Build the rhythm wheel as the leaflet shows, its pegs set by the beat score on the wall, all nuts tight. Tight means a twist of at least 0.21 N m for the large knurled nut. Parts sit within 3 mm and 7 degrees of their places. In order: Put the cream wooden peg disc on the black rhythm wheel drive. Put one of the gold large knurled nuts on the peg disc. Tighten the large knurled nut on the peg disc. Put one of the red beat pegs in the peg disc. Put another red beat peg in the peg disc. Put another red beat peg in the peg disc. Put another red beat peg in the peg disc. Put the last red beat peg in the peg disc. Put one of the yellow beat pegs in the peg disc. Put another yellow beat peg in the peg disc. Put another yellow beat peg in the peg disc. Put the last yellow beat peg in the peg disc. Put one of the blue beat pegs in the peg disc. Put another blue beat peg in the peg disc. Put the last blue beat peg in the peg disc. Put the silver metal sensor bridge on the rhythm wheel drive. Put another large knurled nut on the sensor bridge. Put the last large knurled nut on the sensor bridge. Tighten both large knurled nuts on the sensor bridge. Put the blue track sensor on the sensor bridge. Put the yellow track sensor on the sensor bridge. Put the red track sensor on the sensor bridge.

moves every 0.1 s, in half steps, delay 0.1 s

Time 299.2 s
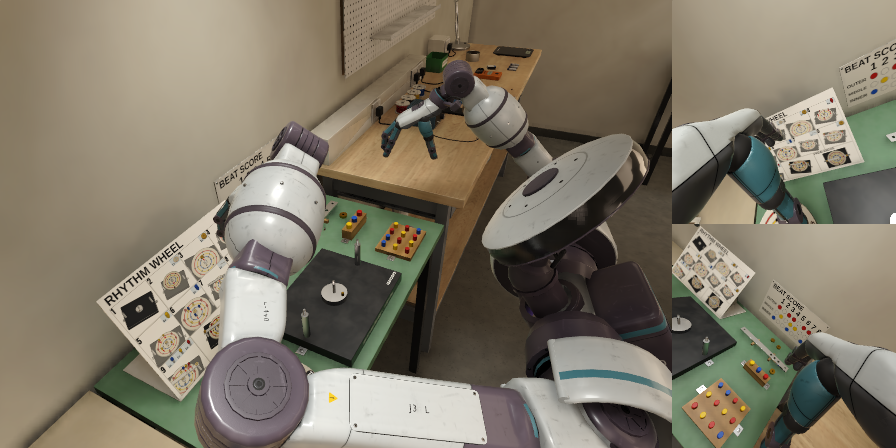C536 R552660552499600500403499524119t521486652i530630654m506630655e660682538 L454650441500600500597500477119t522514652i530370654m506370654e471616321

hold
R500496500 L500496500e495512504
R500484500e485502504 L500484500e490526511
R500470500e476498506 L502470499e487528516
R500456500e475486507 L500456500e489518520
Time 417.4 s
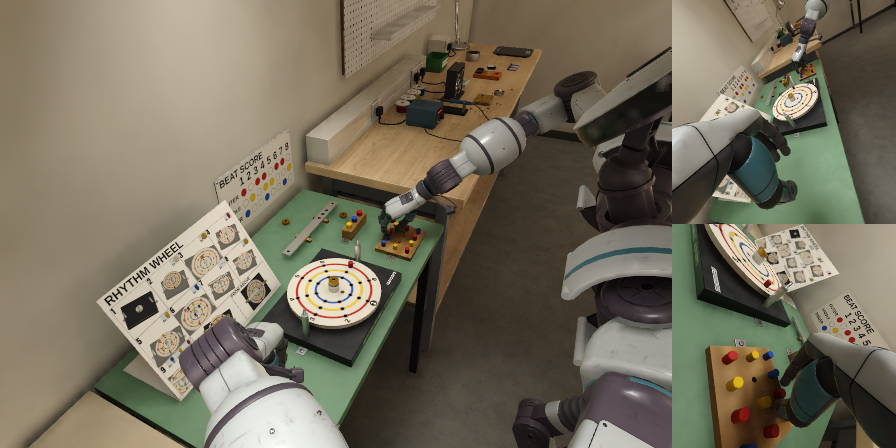C536 R540724541483594531403489478011t521536653i523580655m509554593e673625559 L464680371500600500494500400042t522473653i534411654m509411654e525627255

Rt500502501i500495500
Rt500504501i500494500
Rt501505500i501493500
Rt501507500i501493500
Rt501507500i501493500
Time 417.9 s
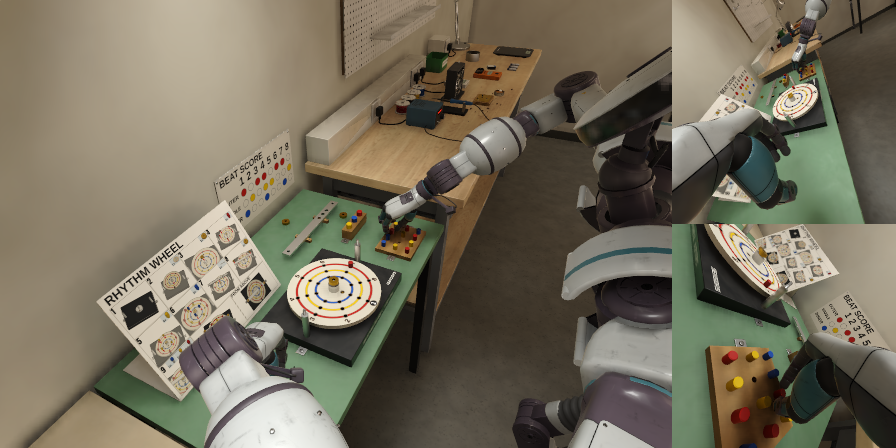C536 R540724542483594531403489479005t521539654i524574655m509554593e673625559 L464680371500600500494500400042t522473653i534411654m509411654e525627255

Rt500503500
Rt501504498i501495498m500500499
R500502500t501507497i501492497m500500496
Rt502511496i502490496
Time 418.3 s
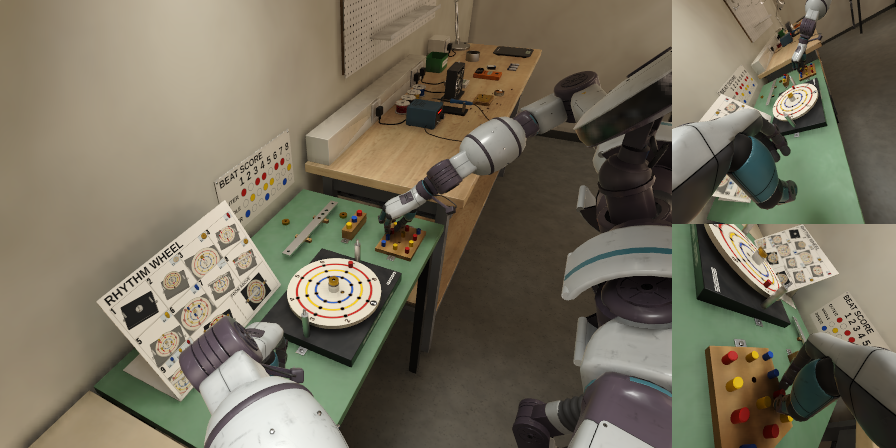C536 R540724541483594531403489478002t521540654i524571656m509554593e673625559 L464680371500600500494500400042t522473653i534411654m509411654e525627255

Rt501508498i501494498m500500496
R500496500t501505499i501496499m500500496
R500492500t501504499m500500496
R500480500m500500496
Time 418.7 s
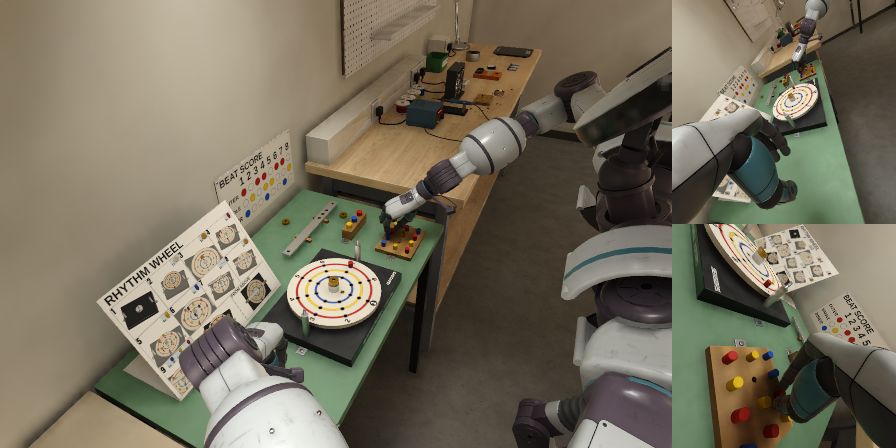C536 R540723542483594531403489478001t521541653i525571655m509554587e673625559 L464680371500600500494500400042t522473653i534411654m509411654e525627255

R499466498
R490450491
R479438481
R459434465
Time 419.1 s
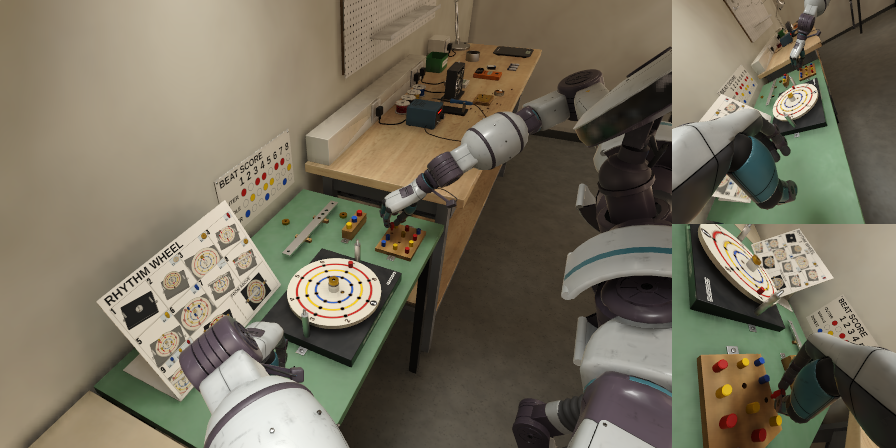C536 R539715541483594531403489478002t521541653i525571656m509554584e675623559 L464680371500600500494500400042t522473653i534411654m509411654e525627255

R443440448e439474511
R427450436e414474513
R419462428e398478511
R415472423e388484507
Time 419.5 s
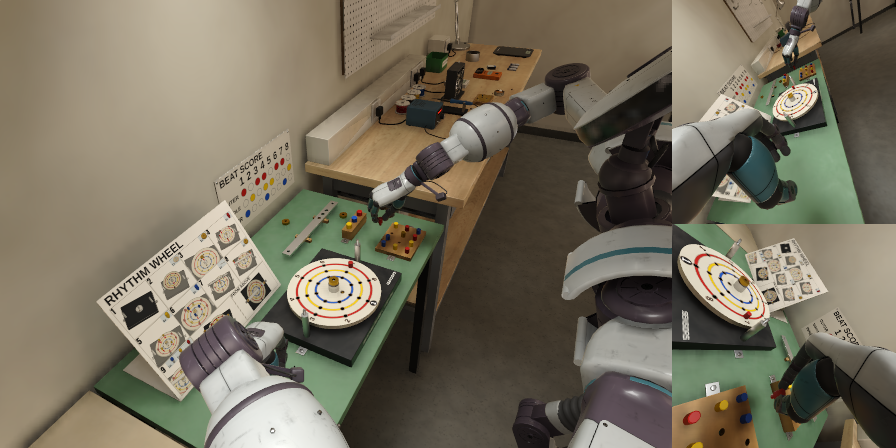C536 R527704530483594530403489478002t521541653i525571656m509554584e664619560 L464680371500600500494500400042t522473653i534411654m509411654e525627255

R415480423e383488500
R413484424e380488495
R412494422e378492489
R414502422e379502482
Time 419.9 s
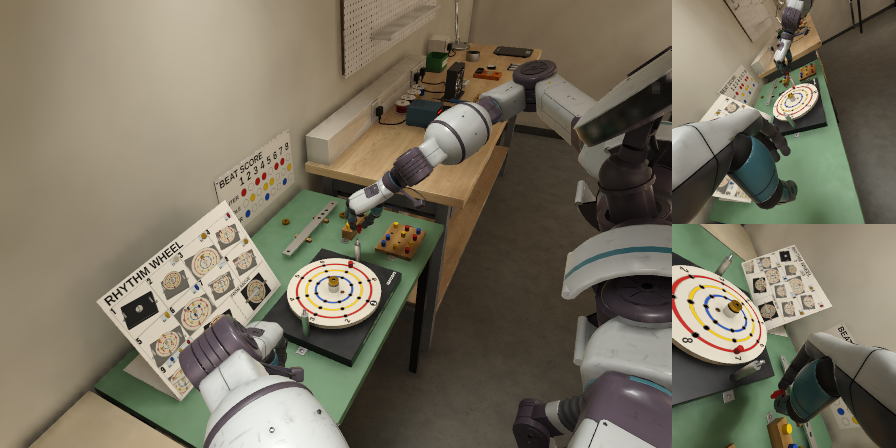C536 R509700514483594530403490479002t521541653i525571656m509554584e640616561 L464680371500600500494500400042t522473653i534411654m509411654e525626255

R412502422501498502500e383506476
R418512426i500495498e387510470
R428524433t501506499i500494498m500501499e397518468
R440526447t502507498i501493497m500501498e424520474
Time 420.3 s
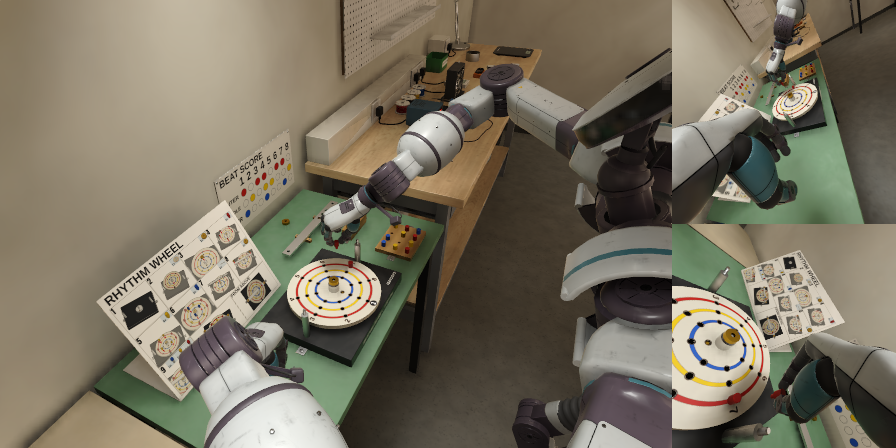C536 R492702499483594530403490478002t521541653i524571655m509554584e616617556 L464681371500600500494500400042t522473653i534411654m509411654e525627255

R460534463t502508498m500501497e442528477
R476532480t502509497i501492497m500500497e468524487
R490524491t501510497i501491497m500500497e487518495
R499514498t501506498i501493498e497510499
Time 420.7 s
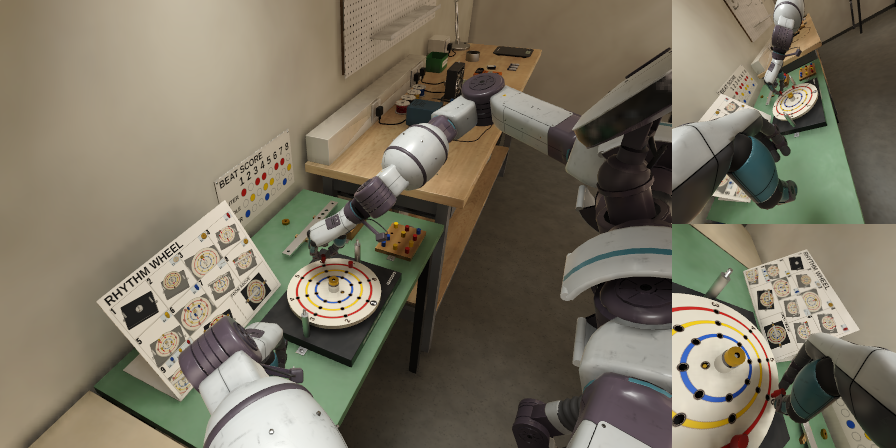C536 R484708492483594530403490478001t521541653i524571655m509555581e602621551 L464680371500600500494500400042t522473653i534411654m509411654e525627255

Rt501504499i501496499m500500499
Rm500500502
Rm500500503
hold
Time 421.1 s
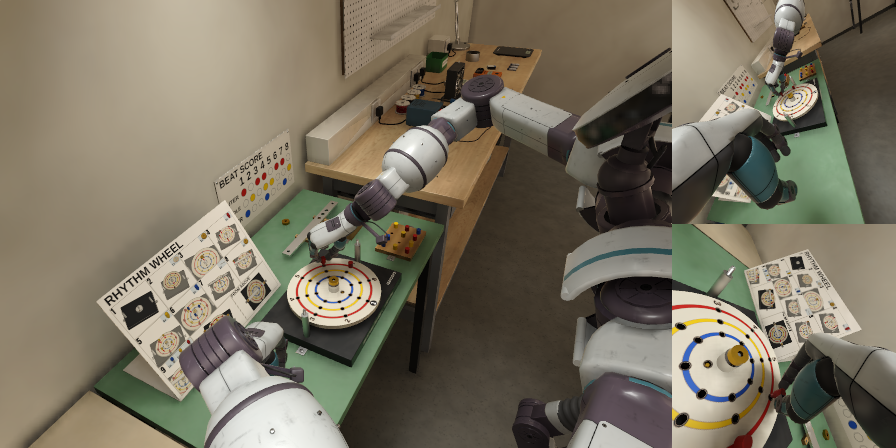C536 R484709492483594530403489478002t521541653i525571655m509555581e602622551 L464680371500600500494500400042t522473653i534411654m509411654e525627255

hold
R501500502
hold
R499502503m500499501
R499504503
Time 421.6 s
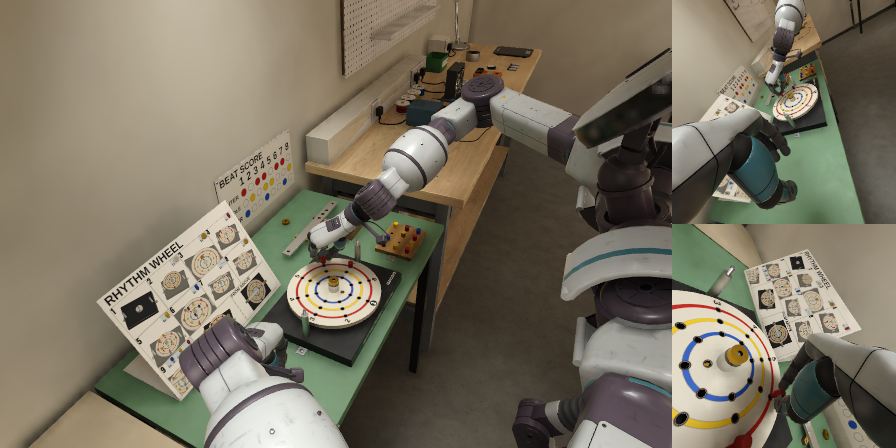C536 R484709492483594530403489478002t521541653i525571655m509555582e602622551 L464680371500600500494500400042t522473653i534411654m509411654e525627255

R500506500
R500506500
R500506500
R500506500
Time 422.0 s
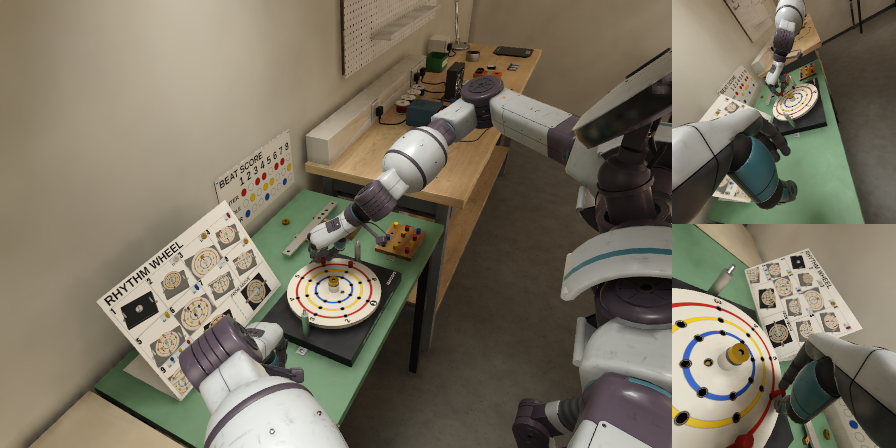C536 R484710492483594530403489478002t521541653i525571655m509554583e602623551 L464680371500600500494500400042t522473653i534411654m509411654e525627255

R500508500
R500510500
R500508500
R500506500
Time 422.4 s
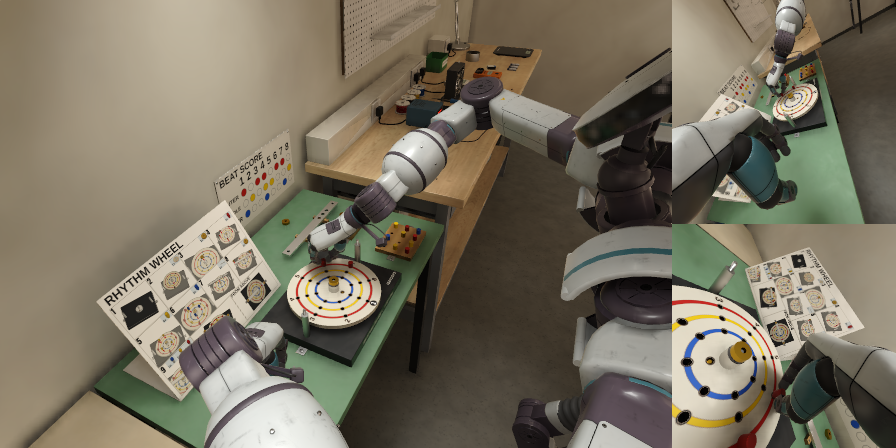C536 R484712492483594530403489478002t521541653i525571655m509554583e602624551 L464680371500600500494500400042t522473653i534411654m509411654e525627255

R500504500
hold
R500502500
hold
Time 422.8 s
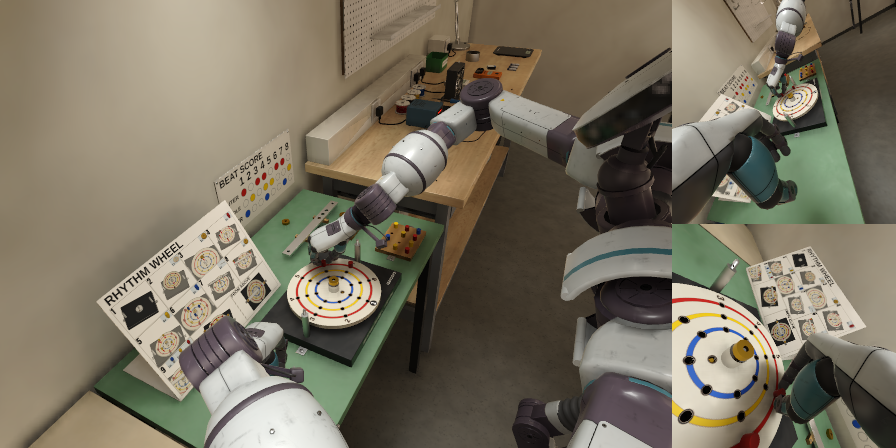C536 R484713492483594530403489478002t521541653i525571655m509554583e602625551 L464680371500600500494500400042t522473653i534411654m509411654e525627255

hold
Rt501503499i500497499
Rt500501500i500499500
Rt500499500i500501500
hold
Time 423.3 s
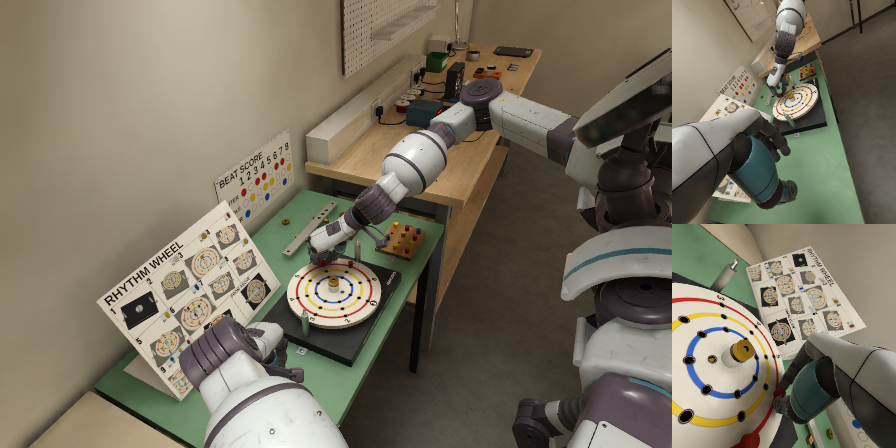C536 R484713492483594530403489478002t521541653i524572655m509554583e602625551 L464680371500600500494500400042t522473653i534411654m509411654e525627255

R500500500t500499500i500501500
Rt500498500
Rt500496500i499503500
Rt500493500i499507500m500500503
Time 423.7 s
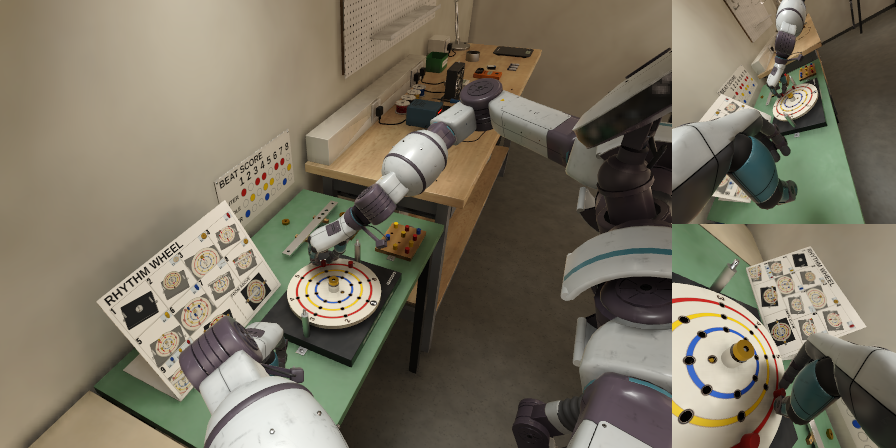C536 R484713492483594530403489478004t521539653i524573655m509554583e602625551 L464680371500600500494500400042t522473653i534411654m509411654e525627255

Rt501493500m500501504
Rm500501505
R500500500t501496501m500501504
R500498500
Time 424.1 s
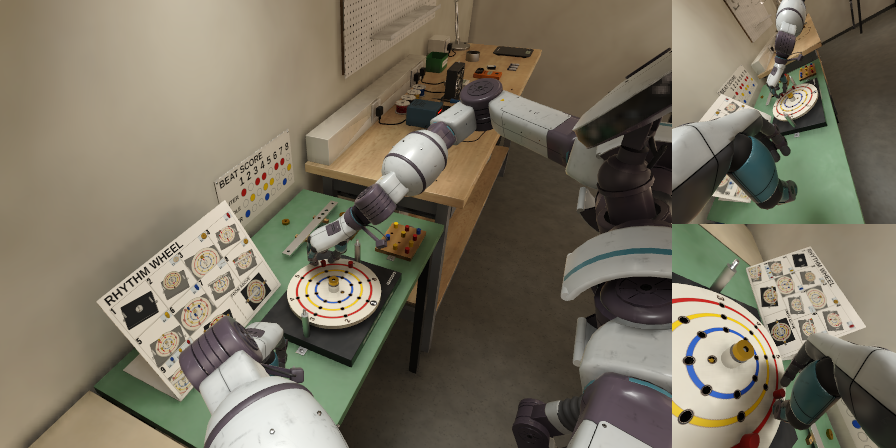C536 R484713492483594530403489478014t521533653i523580655m509555588e602625551 L464680371500600500494500400042t522473653i534411654m509411654e525627255

R500492500m500500503
R500482500
R503470501t500503500
R512458508t500505500m500499502e516470506
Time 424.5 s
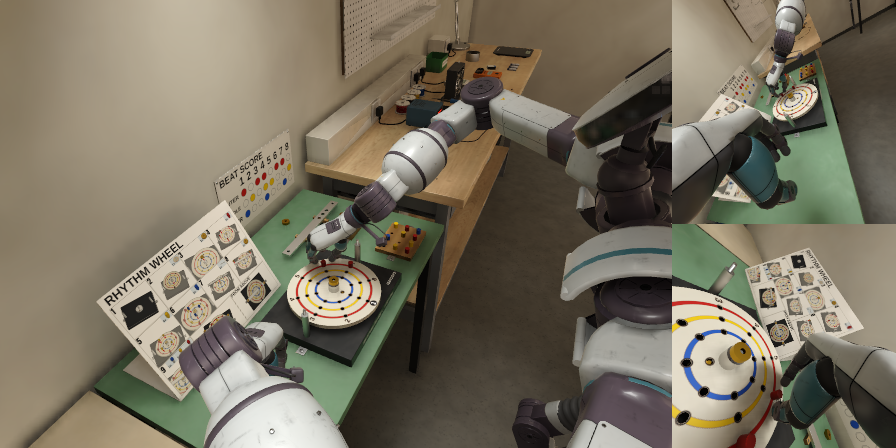C536 R484710492483594530403489478017t522530654i523580655m509555591e602624551 L464680371500600500494500400042t522473653i534411654m509411654e525627255

R526450519e534462514
R545452535e562468523
R565462550e584478527
R582470563e604482529
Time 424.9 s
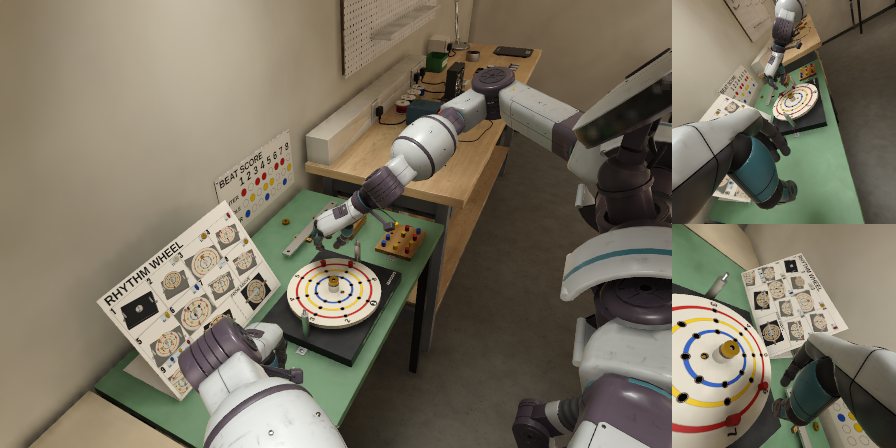C536 R491701497482594530403489478011t522535654i523580655m509554593e609618554 L464680371500600500494500400042t522473653i534411654m509411654e525627255

R588478569e617486528
R591488570e624492525
R591496570e625498518
R592500572e627502511
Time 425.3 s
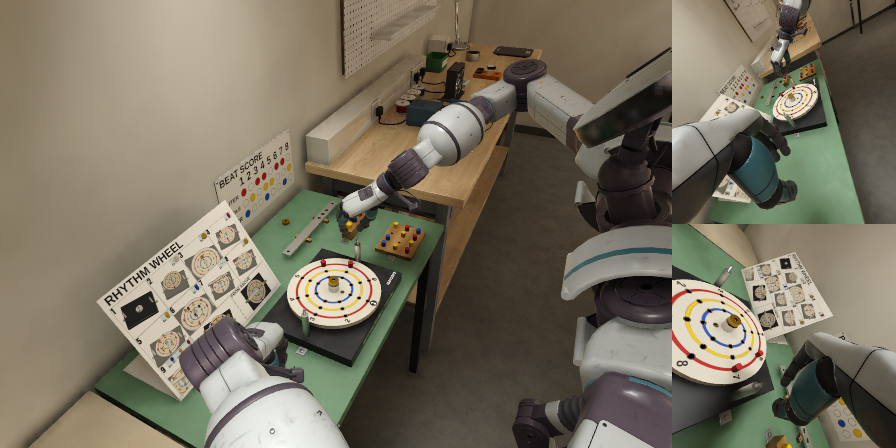C536 R509697511482594530403488478011t522535654i523580655m509554593e633615560 L464681371500600500494500400042t522473653i534411654m509411654e525627255

R592504572e628508504
R592514572e623512497
R589516570
R588526569
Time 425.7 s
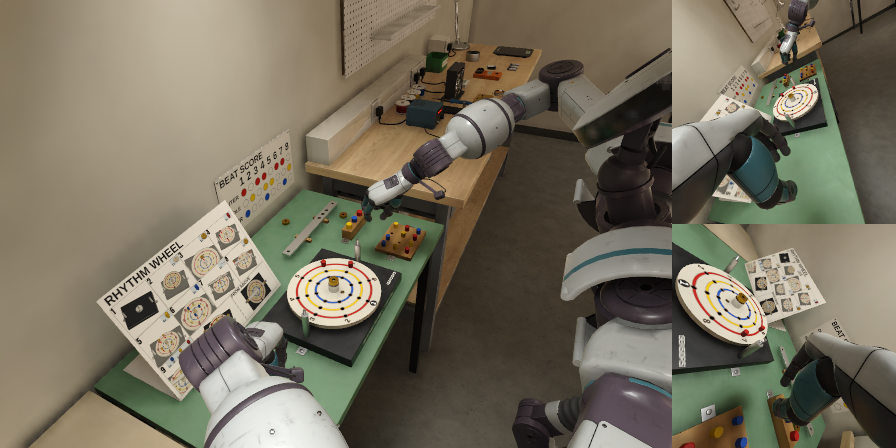C536 R528698525482593531403488478011t522535654i523580655m509554593e659616561 L464680371500600500494500400042t522473653i534411654m509411654e525627255

R588532567
R585546566
R578556560e586518476
R560566548
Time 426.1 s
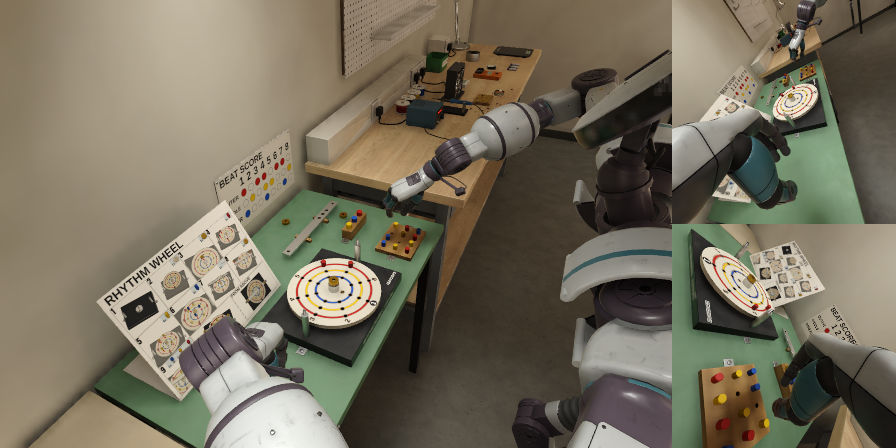C536 R545706539482593531403489478011t522535654i523580655m509554593e683622557 L464680371500600500494500400042t522473653i534411654m509411654e525627255

R543570534
R525570518
R509556507
R500540500
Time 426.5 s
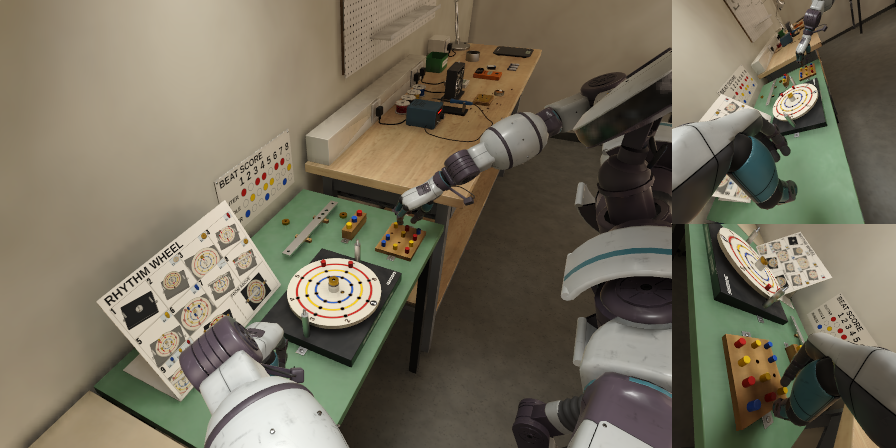C536 R553719545482594531403489478011t522535654i523580655m509554593e690624554 L464680371500600500494500400042t522473653i534411654m509411654e525627255

R500524500
R500510500
hold
hold
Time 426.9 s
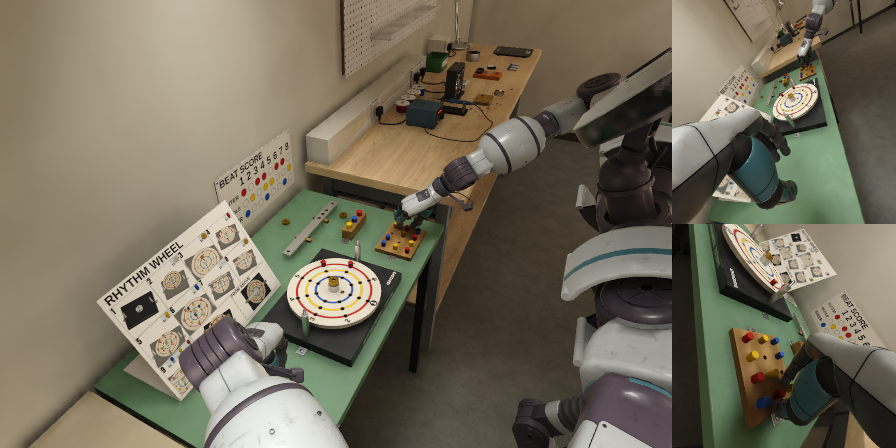C536 R554723545482593531403489478011t521536653i523580655m509554593e688625555 L464680371500600500494500400042t522473653i534411654m509411654e525627255

hold
Rt501499500
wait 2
Rt501504500i500495500
Rt501505500i501494500
Ri501494500
R498502501498500501500t501505500i501494500
